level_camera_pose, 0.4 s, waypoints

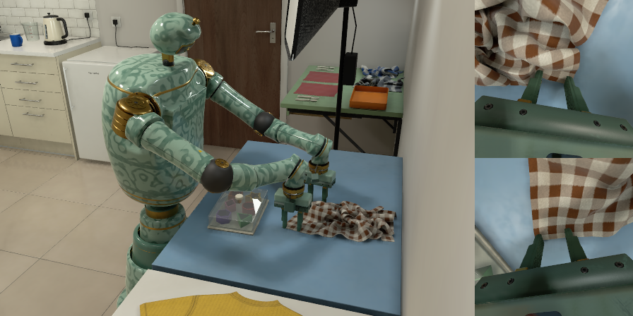R 161 844 1263, 0 100 0, 92 0 -39, 38. L 268 843 1419, 2 100 -1, -86 2 50, 38. Base. Camera 1638, -1 43 90, 100 2 0
R540711566500600500592500461038 L567711605502600499414502550038 B500500500

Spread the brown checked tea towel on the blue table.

R540712566499600501592501461031 L567712605502600499414503550033
